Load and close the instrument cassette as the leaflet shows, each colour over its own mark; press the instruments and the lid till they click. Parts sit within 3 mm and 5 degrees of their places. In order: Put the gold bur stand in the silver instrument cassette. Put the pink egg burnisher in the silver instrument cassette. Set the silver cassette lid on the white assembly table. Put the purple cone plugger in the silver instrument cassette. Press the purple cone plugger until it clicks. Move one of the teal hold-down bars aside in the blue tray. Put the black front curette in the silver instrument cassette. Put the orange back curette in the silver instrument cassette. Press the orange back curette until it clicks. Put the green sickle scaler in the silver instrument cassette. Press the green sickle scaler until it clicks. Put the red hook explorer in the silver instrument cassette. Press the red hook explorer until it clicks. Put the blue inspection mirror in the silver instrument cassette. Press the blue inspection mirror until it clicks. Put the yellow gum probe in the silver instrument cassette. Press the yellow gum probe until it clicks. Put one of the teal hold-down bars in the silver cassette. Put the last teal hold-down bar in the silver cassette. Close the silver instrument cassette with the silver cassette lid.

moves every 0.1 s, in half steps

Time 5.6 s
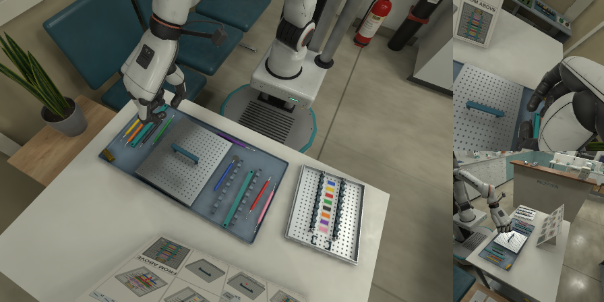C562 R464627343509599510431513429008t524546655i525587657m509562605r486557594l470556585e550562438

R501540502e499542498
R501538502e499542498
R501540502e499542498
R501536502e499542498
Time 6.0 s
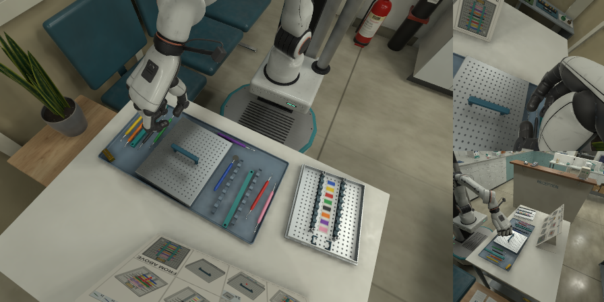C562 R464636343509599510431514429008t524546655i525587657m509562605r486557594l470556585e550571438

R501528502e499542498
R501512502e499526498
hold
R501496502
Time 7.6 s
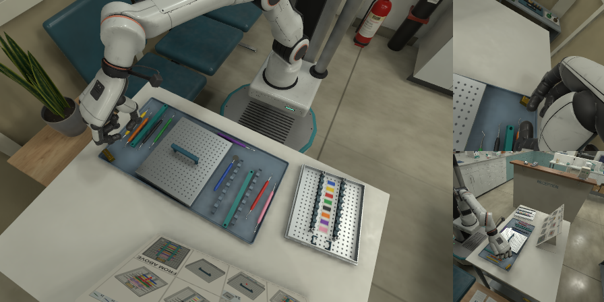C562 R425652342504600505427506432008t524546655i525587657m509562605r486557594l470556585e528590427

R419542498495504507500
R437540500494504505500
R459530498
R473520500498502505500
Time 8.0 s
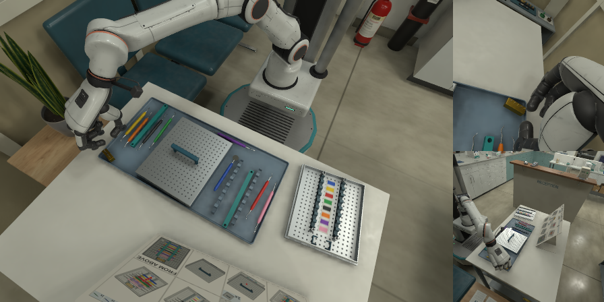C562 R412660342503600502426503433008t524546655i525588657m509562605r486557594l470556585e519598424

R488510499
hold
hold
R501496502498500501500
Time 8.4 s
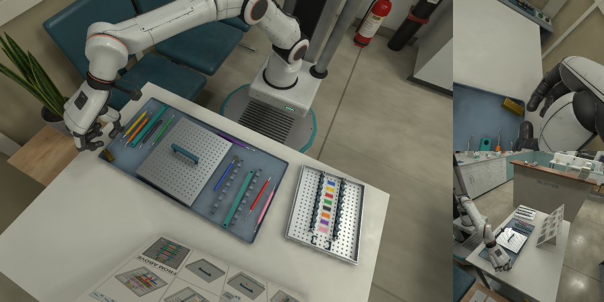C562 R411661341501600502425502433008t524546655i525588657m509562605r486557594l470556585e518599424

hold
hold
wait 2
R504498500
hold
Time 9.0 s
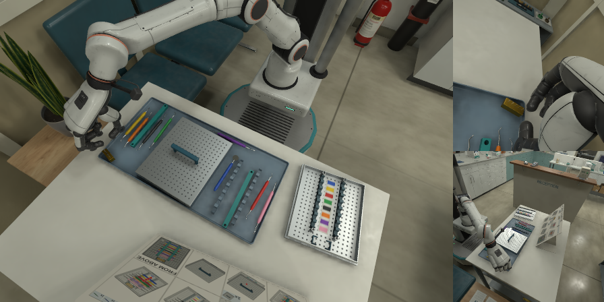C562 R411661341501600501425502433008t524546655i525588657m509562605r486557594l470556585e518598424

hold
hold
R502500486500502500500
R502506472500504500500
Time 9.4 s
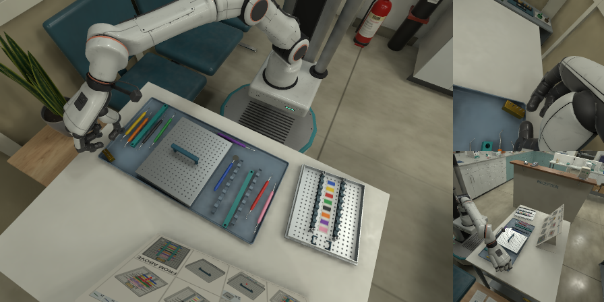C562 R411661339501600501425502434008t524546655i525588657m509562605r486557594l470556585e518599423

R502516463500506500500
R500524464500506500500
R501528475
R501526493
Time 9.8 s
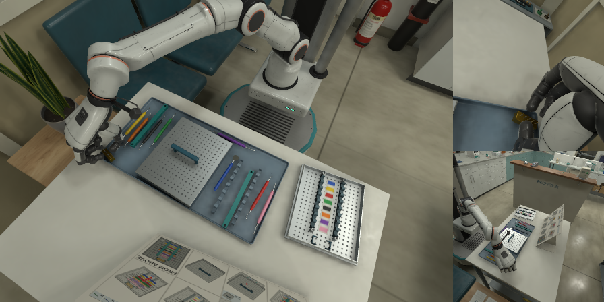C562 R411667333502600502423503437008t524546655i525588657m509562605r486557594l470556585e516604419

R501514502
hold
R501498502
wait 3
Rt500505500i500495500
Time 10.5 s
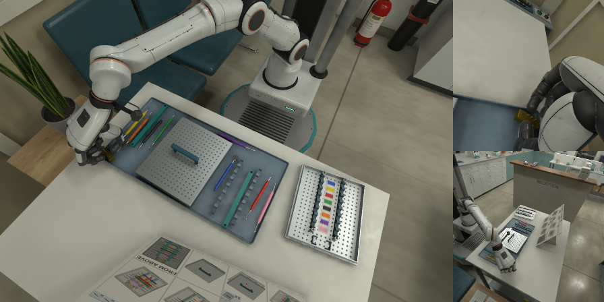C562 R411669333501600501423502437008t524546655i525588657m509562605r486557594l470556585e516604419

hold
Rt500505500i500495500
Rt500503500i501495500
Rt500503500i501494500
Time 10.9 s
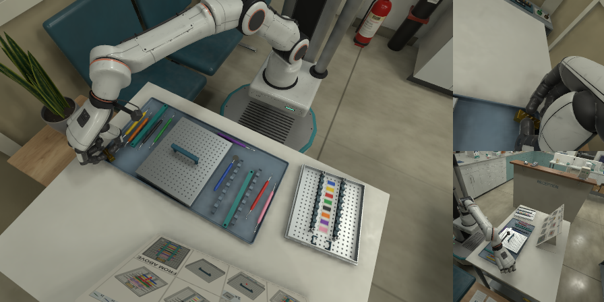C562 R411668333501600501423502437000t524551655i526582658m509562605r486557594l470556585e516604419

Rt500499499i500498499
Rt500501498i500497497m500500499r500500498l500500498
Rt501504497i501496496m500499495r500500496l500500496
R503488501t501506497i501495497r500500496l501500496
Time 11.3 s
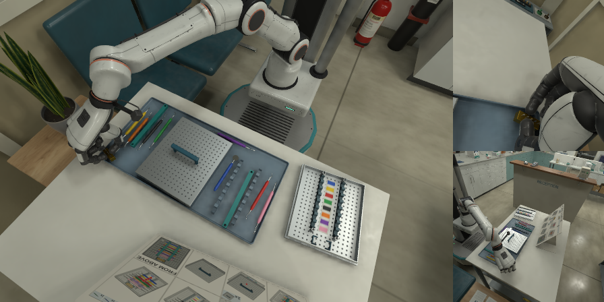C562 R411669333502600501423502437000t524549655i526581656m509561602r486557591l470556582e516604419

R503474501t501507497m500500495r500500496l501501496
R504452500499500503500m500500495r500500496l501501496
R511432499497500504500r500501496
R528428493495498507500m500500496r500501496l500501497
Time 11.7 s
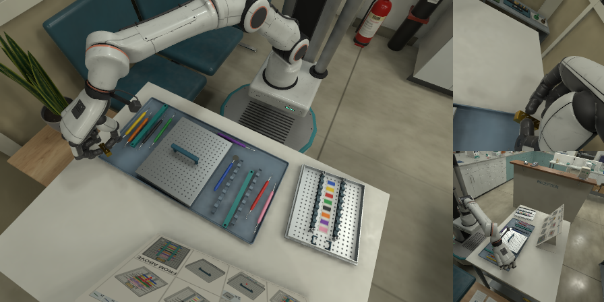C562 R412657333499600500423499437000t525550655i526581656m509561596r486557586l470557578e517602419

R549444486490496512500m500500496r500501496l500501497
R564460481486496516500
R575468480482494518500m500501496r500501497l500501497
R588480476483492520500
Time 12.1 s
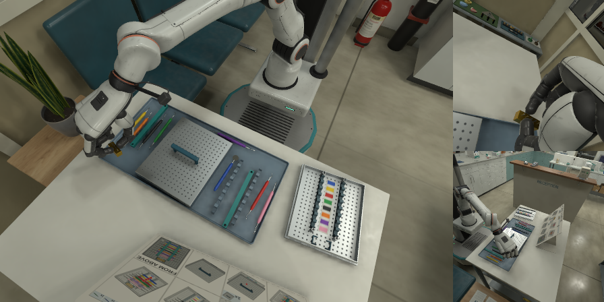C562 R426649328487599488427483434001t525550655i526581657m509562591r486558582l469558574e532588427

R599490470483492520500m500501497r499502498l500501498
R610494465485492514500m500502498r499502498
R614496465488492511500
R615498462490490507500
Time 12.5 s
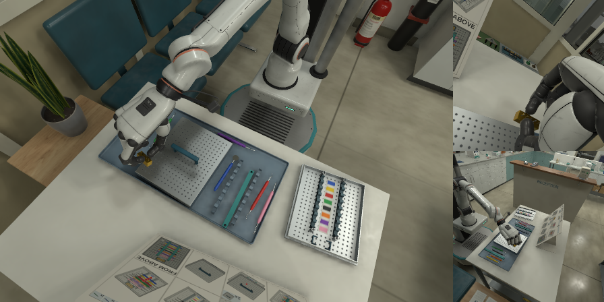C562 R449648319477594477434467433001t525550655i526581657m509564589r486560580l469559573e549578435

R617500461494490505500
R616500459496490502500
R616498459497490499500
R617498461497490499500
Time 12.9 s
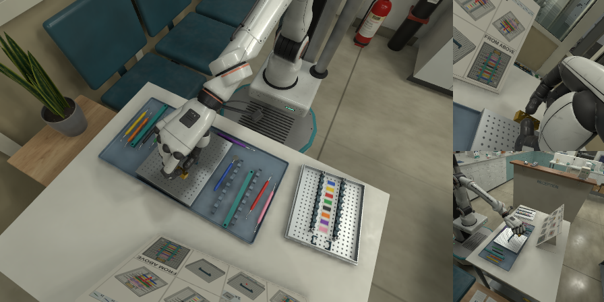C562 R475648310476593472440463429002t525550655i526581657m509564589r486560580l469559573e558575440

R619500460498490501500
R616500459496490502500
R616500459496490500500
R617500461496490500500
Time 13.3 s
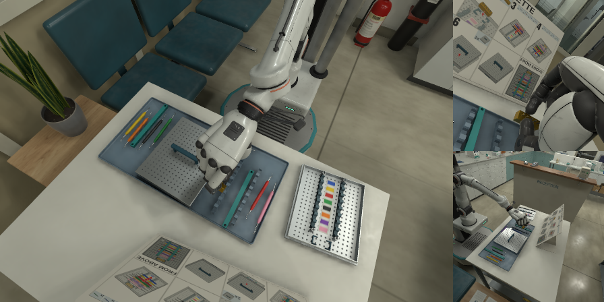C562 R500648300476592468446460426002t525550655i526581657m509564589r486560580l469559573e564574442

R617502461496490500500
R614500460496490500500
R616500459498490501500
R616500459500490500500
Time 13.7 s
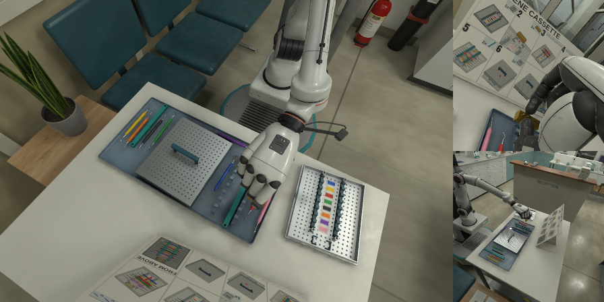C562 R526648291477591464452458423002t525550655i526581657m509564589r486560580l469559573e567574441

R616502459501488497500
R614502460506488495500
R612502459512490492500
R611508458517490489500
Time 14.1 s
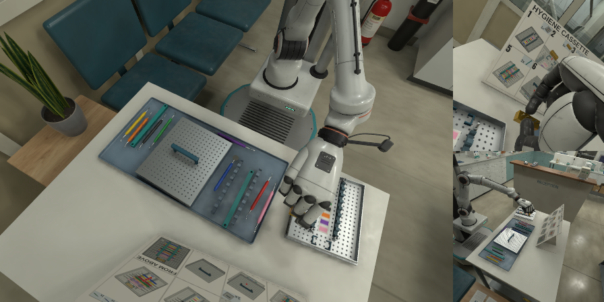C562 R551649282483593469456464418002t525550655i526581657m509564589r486560580l469559573e571576434

R607516459522488487500
R587530468522490487500
R563542477517492489500
R532542488508496494500
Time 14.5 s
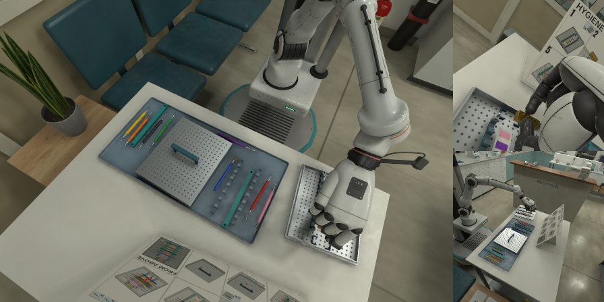C562 R569657275491598482459480411002t525550655i526581657m509564589r486560580l469559573e574581421

R510532497
R500516500
R496506502
hold
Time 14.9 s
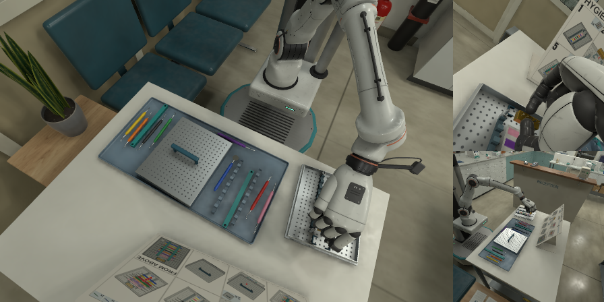C562 R569661275492598482459481411002t525550655i526581657m509564589r486560580l469559573e575582419

hold
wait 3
R497496504
hold
hold
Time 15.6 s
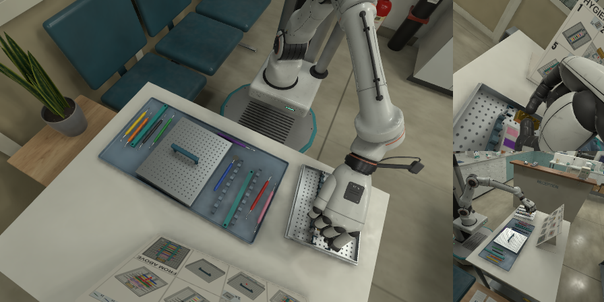C562 R569661275492598482459480411002t525550655i526581657m509564589r486560580l469559573e574581419

R499498503
hold
R498498496501500502500
R498502487501498506500
R497508477503498510500
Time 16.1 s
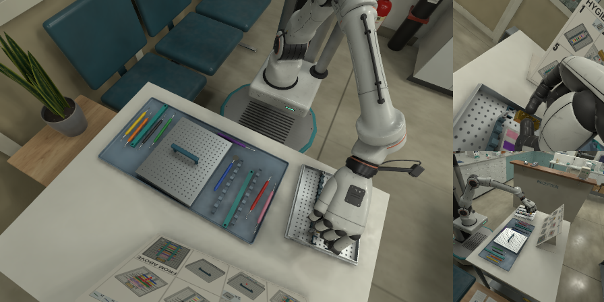C562 R569662273489598483460480410002t525550655i526581657m509564589r486560580l469559573e575582418

R495510469503498514500
R495514471502498513500
R497518486499500507500
R501514497
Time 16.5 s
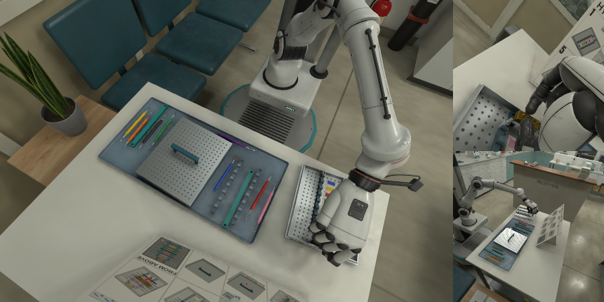C562 R568666268483597485462479410002t525550655i526581657m509564589r486560580l469559573e576586411

R506506499
R506502499
R503504501
R500504504
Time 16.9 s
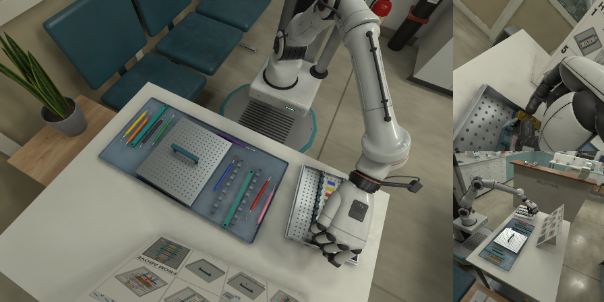C562 R568667268482597484462478410002t524550655i526581657m509564589r486560580l469559573e576587410

R500504509
R500502509
R498502505
R497504504
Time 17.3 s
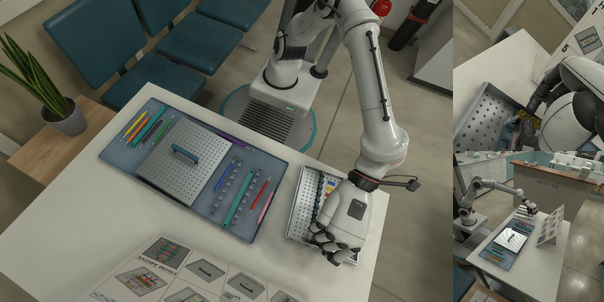C562 R568667268482597484462478410001t524551654i526582657m509564589r486560580l469559573e576586411

hold
hold
hold
R499498503
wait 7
Rt501504498i500496499r500501499
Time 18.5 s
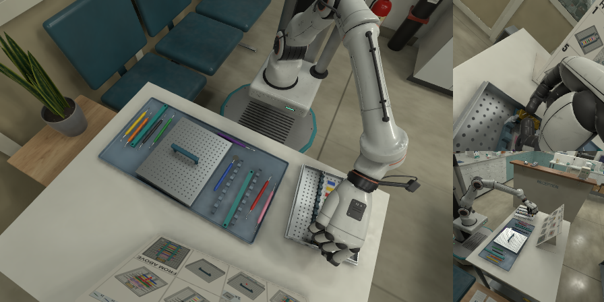C562 R568668268482597484462478410001t524551654i526582657m509564589r486560580l469559573e576586411

Rt500501500i500499500
Rt500499500i500501500r500499500
Rt500498500i500501500r500499500l499500500
Rt500497500i500502500
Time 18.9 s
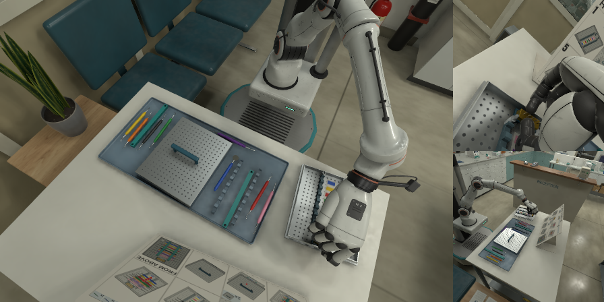C562 R568668268482597484462478410002t524550654i525583657m509564589r486559580l468559573e576586411

Rt500497500i500503500
Rt500496500i499505499m500499503r500499502l501500502
Rm500498509l503496504
Rm500497511r500498508l501499504
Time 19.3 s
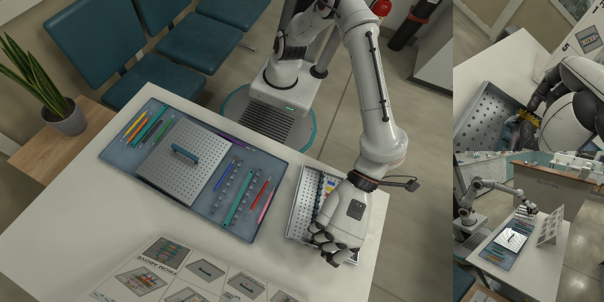C562 R568668269482597484462478410008t524546654i525588656m509563593r486559581l469558574e576586411

Rm500499510r500499506l501498507
R499492503m500500507
R499482503i500499500m500500503r500500503l500500504
R496468504502500499500m500501503r500500503l501500503
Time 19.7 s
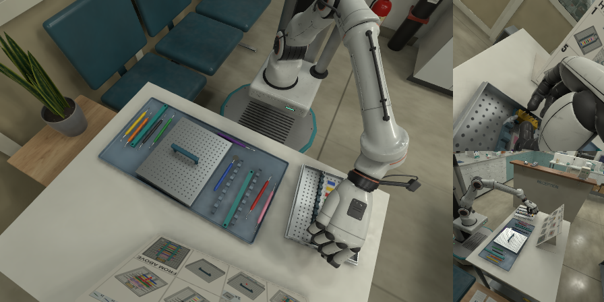C562 R568666269482597484462478410009t524545654i525589656m509561603r486557588l469556581e576586411

R477458516505502497500r500500503
R452456529510504493500r500500503l501500502
R421466544517506485500r500500503l500500502
R400478555521508480500
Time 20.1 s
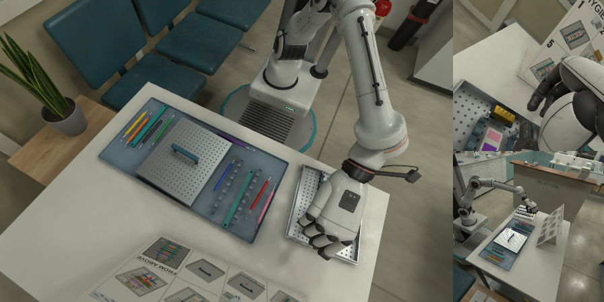C562 R559658274487599491459487410009t524545654i525588656m509562605r486557592l470556584e572584415

R392492561523508479500
R396498559522510482500
R406506554521510483500
R425514542517508485500
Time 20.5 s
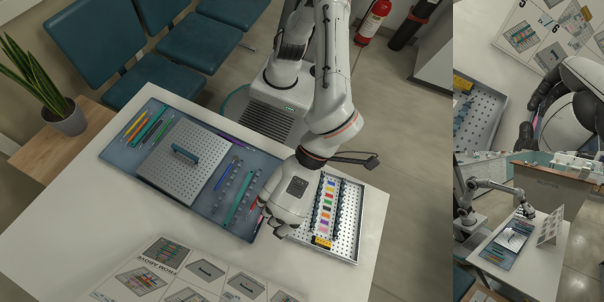C562 R538658287502600507452507413009t524545654i525588656m509562605r486557593l469556585e564583417

R446514530513504491500
R463510521509502496500
R482506513504502498500
hold
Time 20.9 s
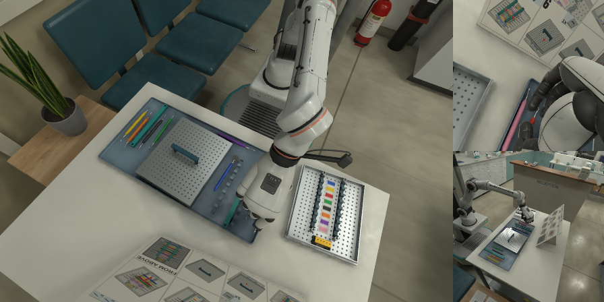C562 R530661292508599513451515414009t524545654i525588656m509562605r486557593l469556585e561584416

hold
R500498500
R494502492
R487504484
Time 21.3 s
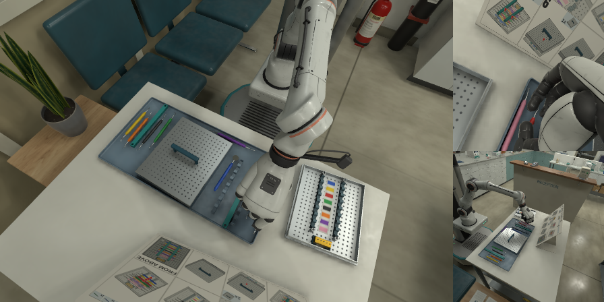C562 R529661292507599513450515415009t524545654i525588656m509562605r486557593l469556585e560585415

R479508472500498500500
R476512465
R481522471498498501500
R488528486
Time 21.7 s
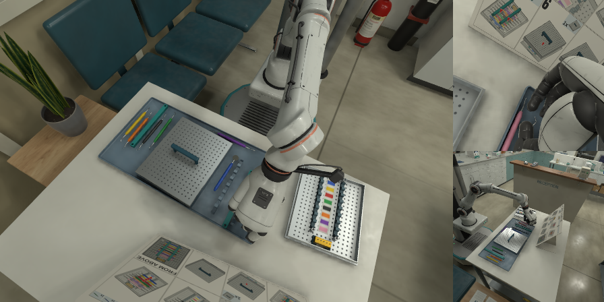C562 R525665285507599514452516414009t524545654i525588656m509562605r486557593l469556585e558590407

R494528496
R497524499
hold
R499502503
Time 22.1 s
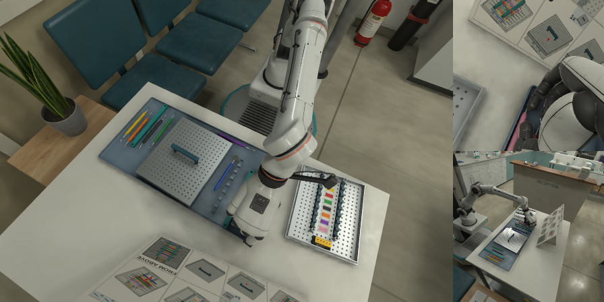C562 R524670284507599514452515414009t524545654i525588656m509562605r486557593l469556585e557591406

hold
hold
R501498502
hold
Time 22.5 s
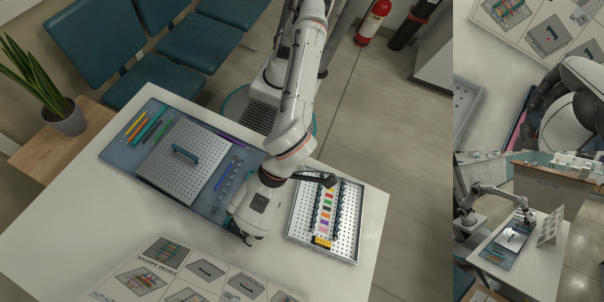C562 R524670284507599513452515414009t524545654i525588656m509562605r486557593l469556585e557590407

R502498504
R503498510
R508498521
R513498527
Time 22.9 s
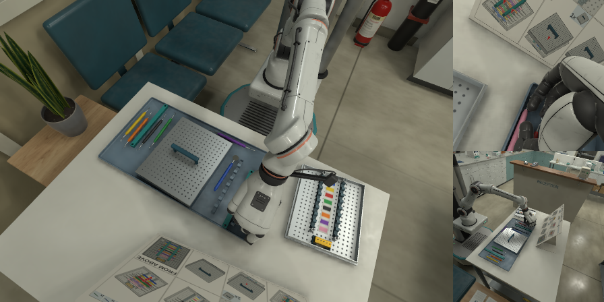C562 R525670286507599513452515414009t524545654i525588656m509562605r486557593l469556585e558589409

R515498530
R516498532
R517498534
R517498534
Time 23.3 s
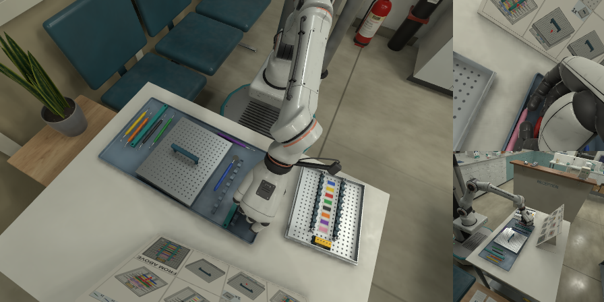C562 R529670292507599513451514414009t524545654i525588656m509562605r486557593l469556585e560584415

R516498532
R518498531
R516498532
R515498530
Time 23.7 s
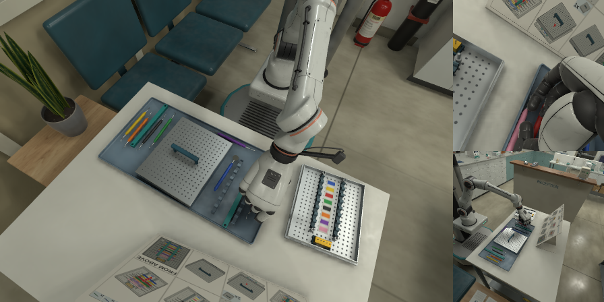C562 R533670299506599513452514414009t524545654i525588656m509562605r486557593l469556585e562581421

R514498529
R511498521i500500501
R505498513
R501498506
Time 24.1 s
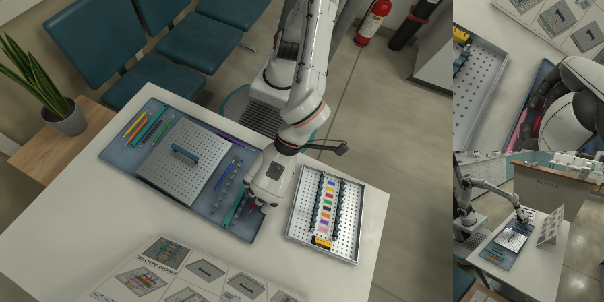C562 R535670303506599513452514414009t524545654i525589657m509562605r486557593l469556585e564579425

R498496501i500499500
R497486499
R497474499
R500466504500508500500
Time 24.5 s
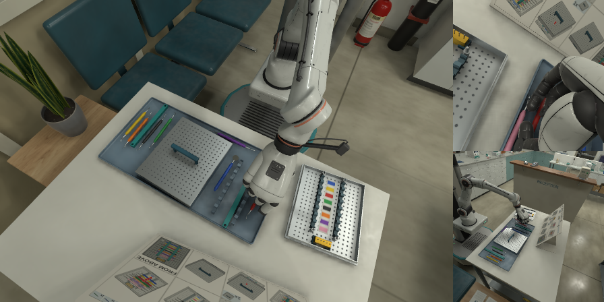C562 R535667303507599513452515414009t524545654i525588657m509562605r486557593l469556585e564579425

R503468510498522501500
R508472516497536504500
R513476521497546504500i500500499
R514482524498554505500
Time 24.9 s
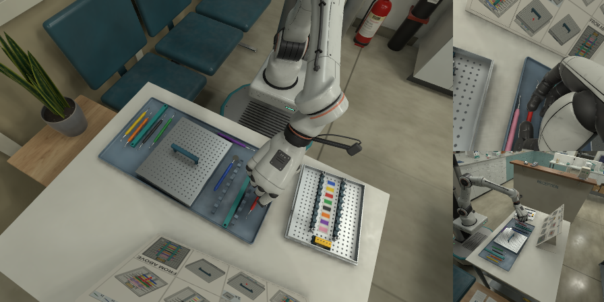C562 R536661305508599509432512428009t524545654i525588657m509562605r486557593l469556585e566578428

R513486525498556505500
R513490525498556505500
R514494524500558504500
R514498524503558505500
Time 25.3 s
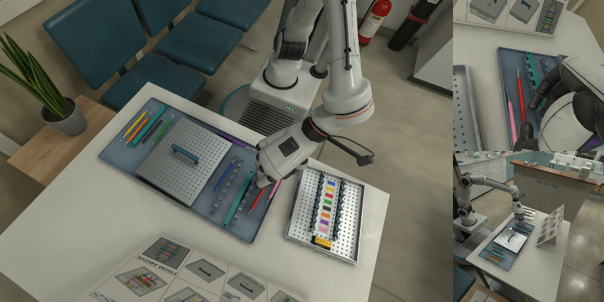C562 R539659310508600503407508463009t524545654i525588656m509562605r486557593l469556585e569578428

R514500524503558505500
R515502521503558505500
R515502521503558505500
R516504523503558505500
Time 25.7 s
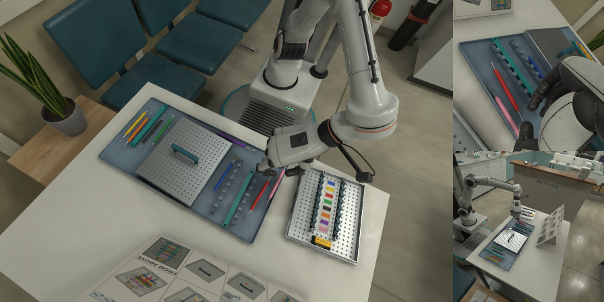C562 R542659315504600500400504507009t524545654i525588656m509562605r486557593l469556585e572581421

R514506524504554504500
R513506521504552504500
R511506517504544503500
R509506513504534503500
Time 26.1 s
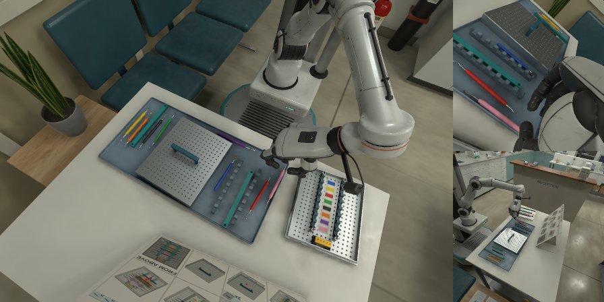C562 R545660319500600500410501544009t524545654i525588656m509562605r486557593l469556585e573585412

R505504511503524501500
R504502507503514501500
R500500504502506499500
hold
